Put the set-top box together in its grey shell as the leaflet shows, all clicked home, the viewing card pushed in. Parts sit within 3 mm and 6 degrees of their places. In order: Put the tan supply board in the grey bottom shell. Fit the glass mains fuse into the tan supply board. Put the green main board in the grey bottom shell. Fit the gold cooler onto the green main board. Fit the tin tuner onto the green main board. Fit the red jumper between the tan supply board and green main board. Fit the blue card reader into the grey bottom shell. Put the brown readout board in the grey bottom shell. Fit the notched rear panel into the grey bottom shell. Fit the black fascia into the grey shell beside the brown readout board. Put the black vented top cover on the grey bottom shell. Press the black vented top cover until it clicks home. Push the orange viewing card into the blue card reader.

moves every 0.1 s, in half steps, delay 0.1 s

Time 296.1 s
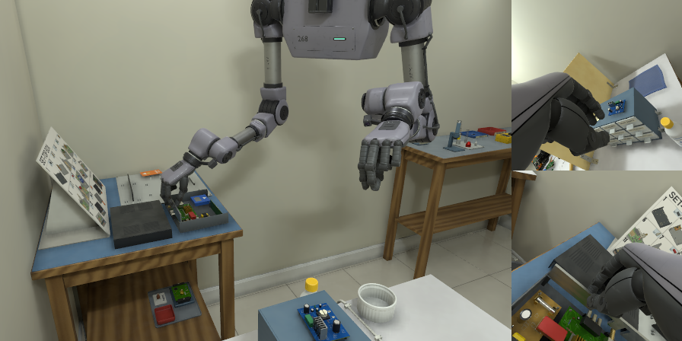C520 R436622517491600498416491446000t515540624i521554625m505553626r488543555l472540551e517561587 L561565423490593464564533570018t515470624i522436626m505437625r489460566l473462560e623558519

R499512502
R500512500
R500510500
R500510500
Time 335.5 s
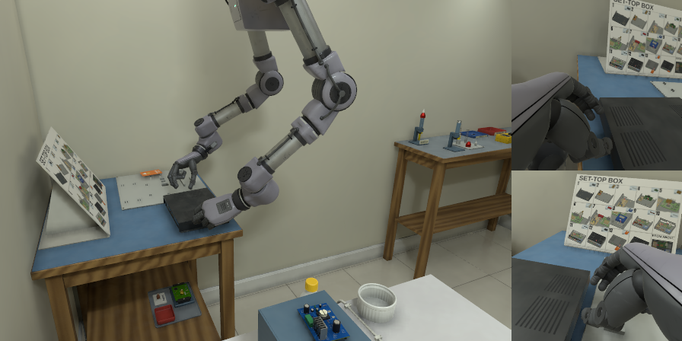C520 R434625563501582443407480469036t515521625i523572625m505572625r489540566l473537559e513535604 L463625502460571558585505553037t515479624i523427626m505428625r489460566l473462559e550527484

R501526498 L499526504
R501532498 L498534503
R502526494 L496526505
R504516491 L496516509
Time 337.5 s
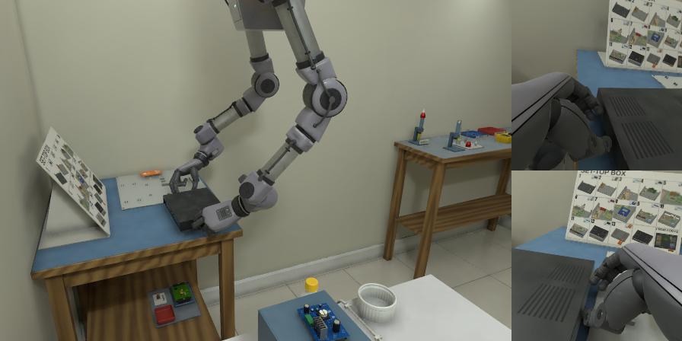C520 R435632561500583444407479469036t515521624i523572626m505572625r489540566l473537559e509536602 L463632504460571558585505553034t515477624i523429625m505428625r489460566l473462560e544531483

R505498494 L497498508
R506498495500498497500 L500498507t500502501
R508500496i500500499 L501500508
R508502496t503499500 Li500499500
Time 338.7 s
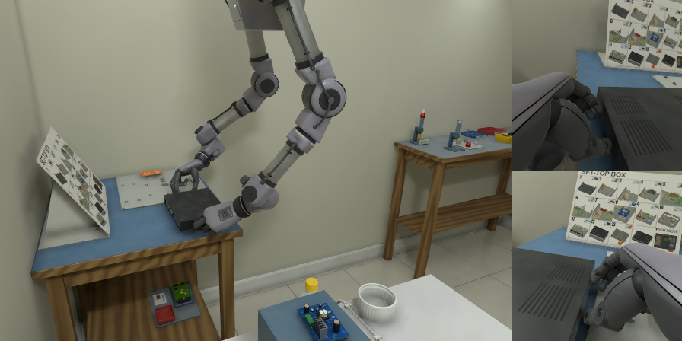C520 R436632562499582443407478469036t515522624i523573625m505572625r489540566l473537559e509536603 L463633504459571558584506553037t514479624i523426625m505428625r489460566l473462560e543531482

R504502495t503497500i500498500 L498502506t502501500
R499502504i500498500 L502500497i500503500
R495502514 L507500488
R492500517 L509500484t501500500i500501500
R492494514502498501500t499501500i500497500m500498500 L507496488500502500500t499498500i500502500m500502500
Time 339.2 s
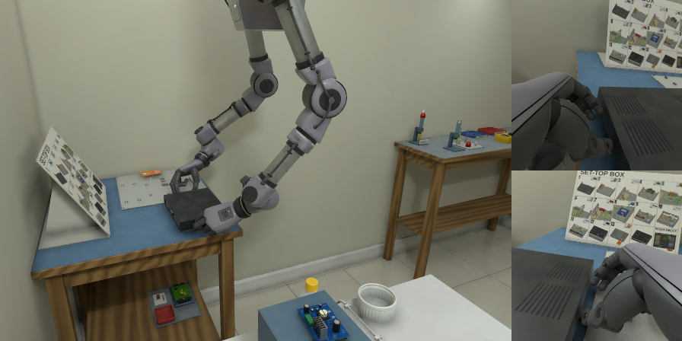C520 R435632563500582443407478469037t517520624i523571626m505572625r489540566l473537559e508537604 L464633503459570558585506553037t516480625i523429625m505428625r489460566l473462560e544531481

R495472506506494502500t498505500i499494500m500495500 L502476494494510501500t499495500i500505500m500505500
R500450500509486502500m500495500 L498454499489520504500t499495500m500505500
R510452487512478504500t498505500i499494500m500495500 L498452503486528505500t500495500i499505500m500505500
R515470476516472505500t499505500i499494500m500495500 L497466508484530505500t500495500i499505500m500505500
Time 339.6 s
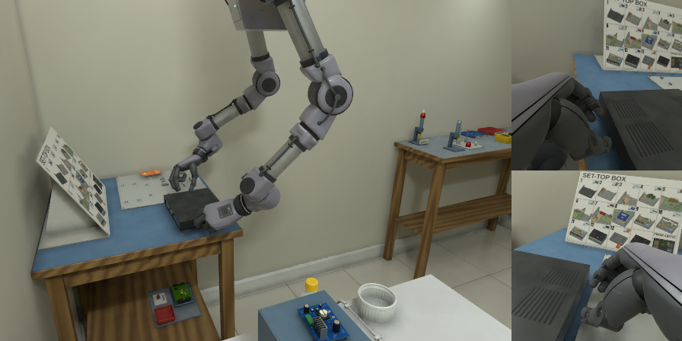C520 R434627564502584445409478464030t516523624i522566626m505568625r489540566l473537559e511535605 L465628502462572558588509546029t515476625i522433625m505432625r489460566l473462560e548528482

R519484464518470506500t499505500i499494500m500495500 L493480512484530505500t500495500i499505500m500505500
R523494462516470505500t500505500i499493500m500495500 L495492516484530505500t500495500i499506500m500505500
R522504467515472504500t500505500i499493500m500495500 L492496517485530504500t500495500i499506500m500505500
R516508472515476504500t500505500i499493500m500495500 L491498518485530504500t500495500i499506500m500505500
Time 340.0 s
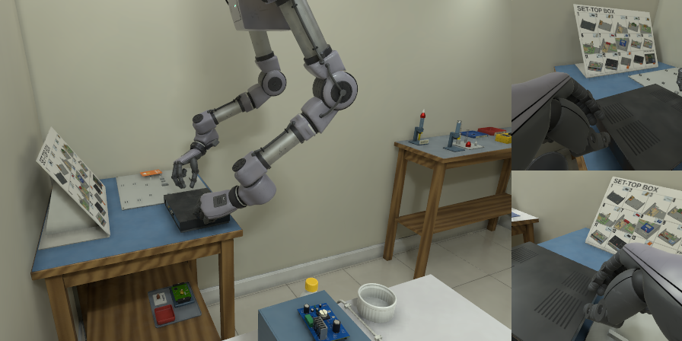C520 R439623559509590457420481444018t515528624i521559626m505562625r489540566l473537559e516535599 L464623504472577557595516525018t515471625i522439626m505438625r489460566l473462560e550527486

R508506483509484502500t500505500i499494499m500495500 L493498520484530505500t500495500i499506500m500505500
Rt500505500m500495500 L496498519484530505500t500495500i499506500m500505500
R502500501t500505500m500495500 L496498522486530505500t500495500i499505500m500505500
Rt500505500i500499500m500494500 L494500521486530505500t500495500m500505500
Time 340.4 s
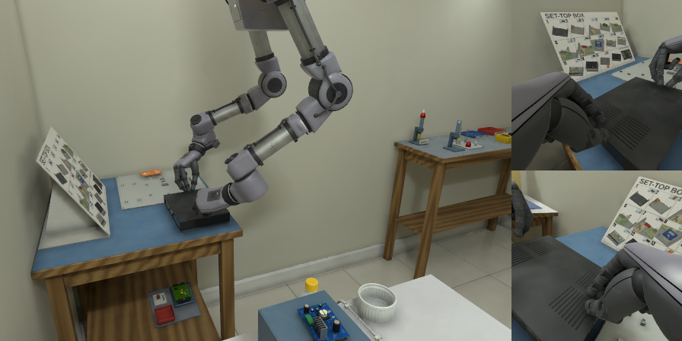C520 R441624555512593464427484433005t515534625i521551625m505556626r489540566l473537559e515536594 L463623508481583553598521502005t515465625i521446626m505444626r489460566l473462560e548528489

Rt500505500 L495504516486528505500t500495500i500502499m500504500
R500502500t500505500 L494508515488524503500t500495500
R500506500t500504499i500498499m500498499 L497514510492516501500t501491497i500505498m500504498r500500499l500500499
R500512500t502514495i499492497m500493496r500500499l500500499 L499516504t502480491i499511495m500510494r500500497l500500497
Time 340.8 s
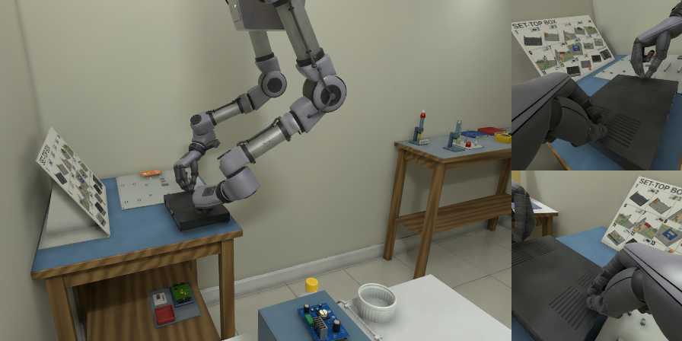C520 R441624555512592464427484433000t515539625i521551626m505551626r489540566l473537559e515536594 L463624511488587548595523481000t515460625i521448626m505449626r489460566l473462560e545529492

R500516500t503526488i499486494m500488493r500500497l500500497 L501516498t503478490i499513495m500511494
R503520502t502519492i499490496m500492496 L504520498t502487495i499509497m500506498r500500497
R505518504t501509497i500495498m500498500r500500497 Lt501497499i500504499m500501501r500500497l500500498
Rt501501499i500498499m500501502r500500497l500500498 L508516496498500499500t500500499i500503499m500499502l500500498
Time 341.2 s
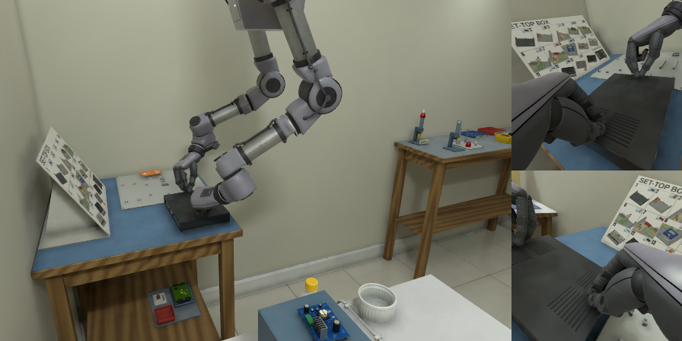C520 R440625554512592463427483434000t514543623i521551625m505547622r489540563l473537557e514536593 L461625512489587548595524479000t515456623i521448626m505452623r489460563l473462557e542530492

Rt502513495i499491497m500496500l500500498 Lt500499499i500502499r500500497l500500498
Rt504526488i499484493m500490496r500500497l500500498 Li500502499r500499498l500499498
R505514506t505532483i498481491m500487494r500501497l500500498 L508514496t502486494i499508496m500504499r500499499l500499499
R505504506l500501498 L508504496t503474487i499515493m500510495r500499500
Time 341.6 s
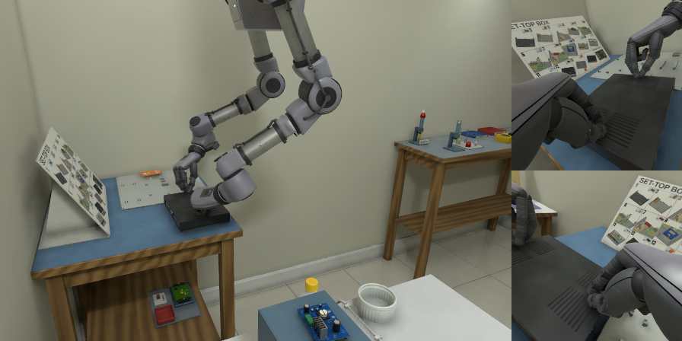C520 R440626554512592463427483434000t515543623i521551626m505547622r489540560l473537555e514536593 L461625512488587548595524479000t515459624i521448626m505452622r489460559l473462555e543530492

R504494511m500488494r500501498l500501498 L509494492t505468483i499518491m500513493r500499499l500499499
R494492525r500501498 L512494474r500499498l500499498
R478496539500500500500l500501498 L511496458
R472506541r500501499 L506506455r500499498l500499498
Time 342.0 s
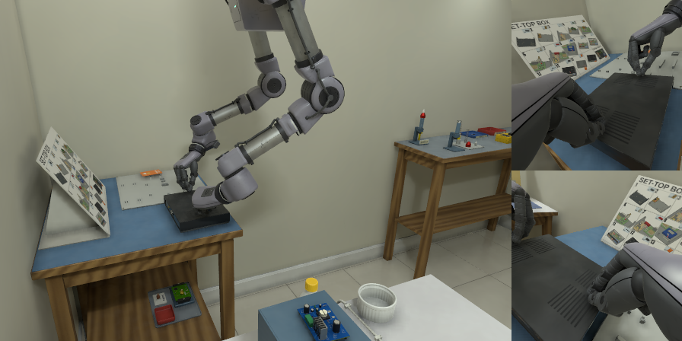C520 R440625557512593464427484433000t515545623i521551626m505546623r488542557l473538553e514536595 L463625510489588547595523478000t515455622i521449625m505453622r488458558l472461553e544530490

R479516534l500501499 L508516463
R490526517t504526485i499484492m500491494r500501499l500501499 L504526481
R496532505t503518491i499489495m500495497r500501498l500501498 L501530496t503478489i499514494m500508496r500499498l500499498
R502524494t501509495i499493497m500499499r500501498 L496522505t502487494i499509497m500504499r500499498
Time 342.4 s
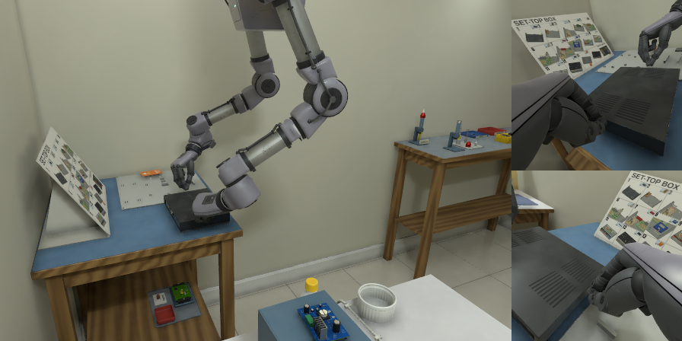C520 R436628564512593464427484434000t515545623i521551626m505546623r488543556l472539551e509537601 L465628503489588547595523478000t515455622i521449625m505453622r488457556l472460551e544531483

R506510489t500501499i500498499m500503502r500501498l500501498 L494512511t501495498i500505499m500500501r500499498l500499498
R508502486t499498499i500499500m500504502r500500501l500501500 L495504514t500502500i500501500m500497502r500499498
R507500488t500499499r500499503l500500503 L493502512r500501501l500501502
R502500487r500498504l500499504 L491500508t500500499r500502503l500502503
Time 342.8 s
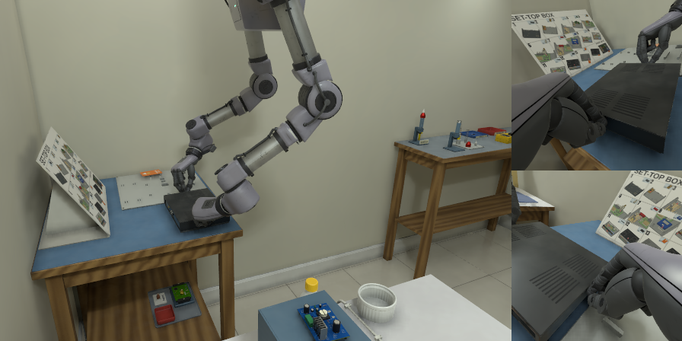C520 R436631562512593464427484433000t515541623i521551625m505548624r488544554l472541549e507537599 L464631504489588547595523478000t514458623i521450625m505452624r488456554l472459549e541532483

R496500485i500502501r500498504l500498504 L486500505r500502505l500502504
R483500482t501503499m500499500r500499503 L475500496i500496501r500501504l500501503
R471500478i500505501l500499502 L464500491m500501500
R464500475t501504499 L457500488m500501499r500500502l500501502
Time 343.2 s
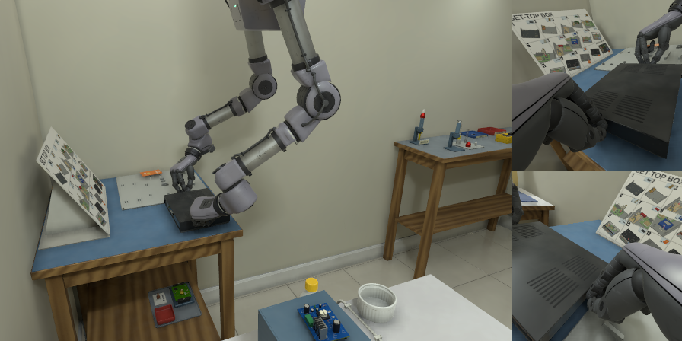C520 R435631561512593465427484433000t513537623i520546624m505550625r488541559l473539553e506538598 L462631504489588547595523478000t513462623i520455624m505450625r488458558l472461553e540533483

R468500476r500500501 L460500490t501496498
R479500482i500506502 L470500493i501493502
R488500486 L480500497t501497499
Rt501503499 L489500502t501497499
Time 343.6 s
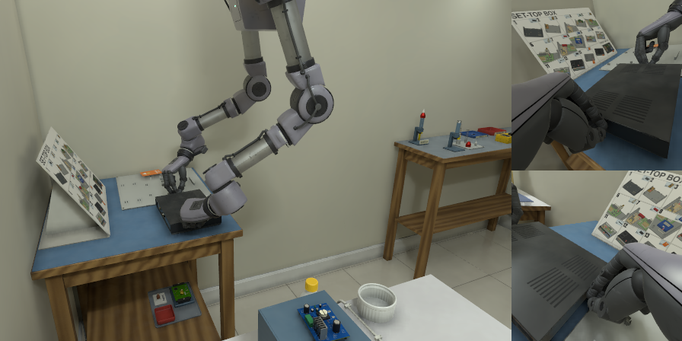C520 R428631558512593465427484433000t513538623i520547624m505550625r488542560l473539555e501539595 L455631501489588547595523478000t512463623i520455623m505450624r488458560l473462555e535535482

Rm500499500
Lm500501500
Rm500499499
Rm500499499 Li501492503
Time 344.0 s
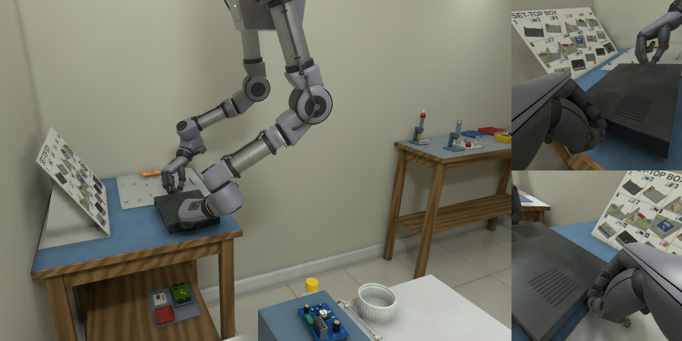C520 R428631558512593465427484433000t513538623i520548624m505549625r488542560l473539555e500539595 L455631501489588547595523478000t512463623i520455623m505450624r488458560l473462555e535535481

hold
Lt501497499
hold
hold
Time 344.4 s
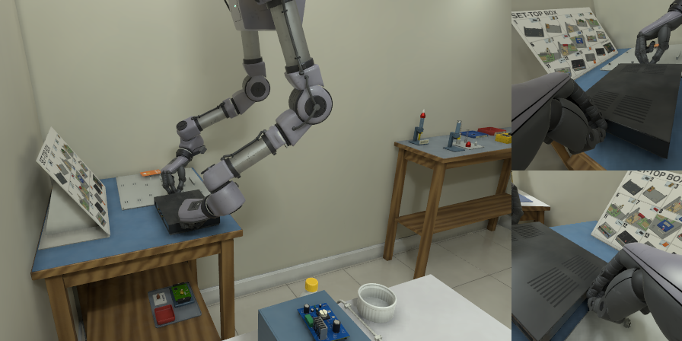C520 R428631558512593465427484433000t513538623i520547624m505549624r488542560l473539555e500539595 L455631501489588547595523478000t512463623i520455623m505451625r488458560l473462555e535535481

R499500494
R497500500 L498500496
R493498510t501502499 L501498488t501498499i501491503
R490492513t501499499i501507502m500502500r500499501l500500501 L504492485t501501500i501490503m500497500r500501501l500500501
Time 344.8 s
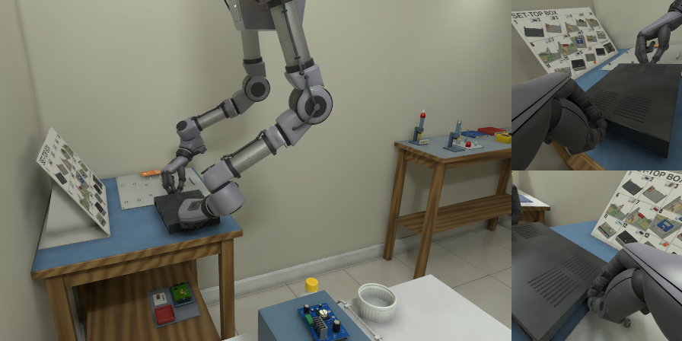C520 R428631558512593464427484433000t513538623i521548624m505549624r488542560l473539555e500539595 L455631500489588547595523478000t512463622i520453623m505451625r488458560l473462555e535535481

R491482516t500494500i501509501m500508500r500499504l500499503 L506482485t500507501i501489502m500492501r500501504l500500503
R497464510t500490501i501511501m500511501r500499505l500499504 L506464489t500509501i501489501m500489501r500501505l500501504
R499452504i501509500m500510501r500499505l500499504 L499446492496498502500t501507501m500491501r500501505l500501504
R500464500t500496501i500505500 L486432482487494508500i500497500
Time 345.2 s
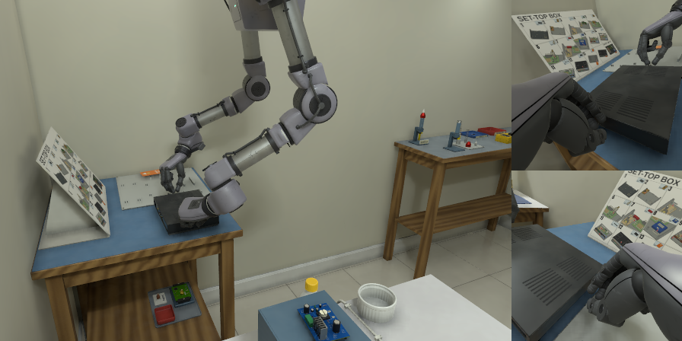C520 R426627560512593464427484434008t514534622i521559626m505556625r489540564l473538557e501539597 L455627498489588547595523478010t513467623i522440626m505444625r489460564l473462557e538534480

R500484500i500501499r500500501 L476426469478488513500t501500501m500498500r500500501l500500501
Rt501501501 L467422458472486517500
Ri500499500 L465422454471484518500i500501499
L462420451472484517500t501499500
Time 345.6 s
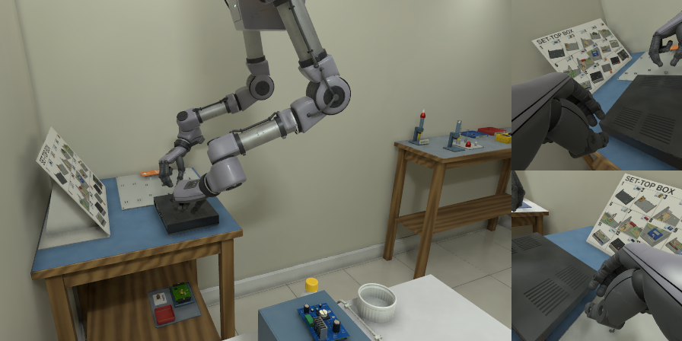C520 R426622560512593464427484434017t514530624i522563625m505561625r489540566l473537559e504538598 L451612491479592534594528481017t514470624i522437626m505439626r489460566l473463560e547529485

Rt500501500i500499500 L458416449471484516500t501499500
Rt500501500 L456416445474484515500
Rt500502500 L456418445479486512500t500499500
L455420444482486507500t500499500i500501500
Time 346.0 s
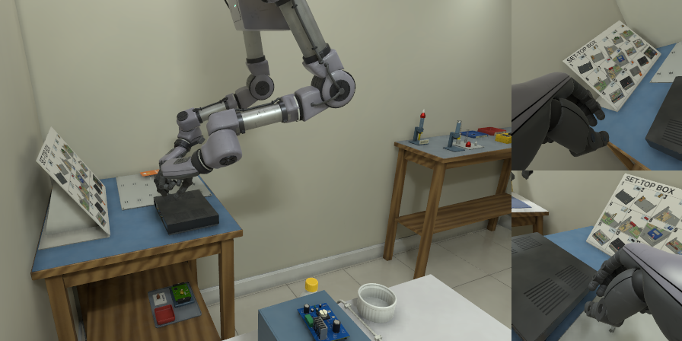C520 R426622560512593464427484434016t515531624i522562626m505561625r489540566l473537560e504538598 L442595480466593513592535485016t515469624i522438625m505439626r489460566l473463560e550526491

L452418441484486505500
L450420440488486503500
L453424440492488501500
L450422437494488498500
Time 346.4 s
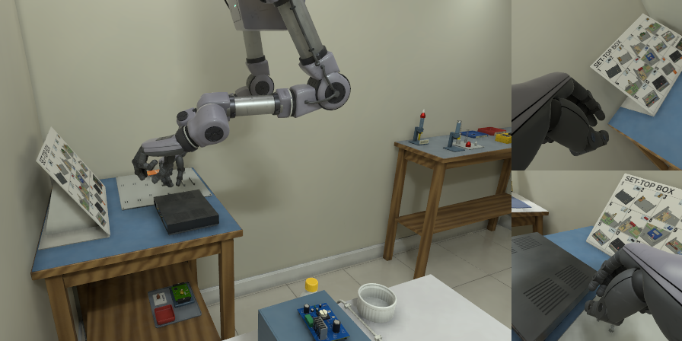C520 R426622560512593464427484434014t515533624i522562625m505561625r489540566l473537560e504538598 L432578467462593499592538490015t515468624i522438625m505439626r489460566l473463560e547528491

L451424436495488496500
L449424434495486496500
L449426434494486495500
L450430437491486496500
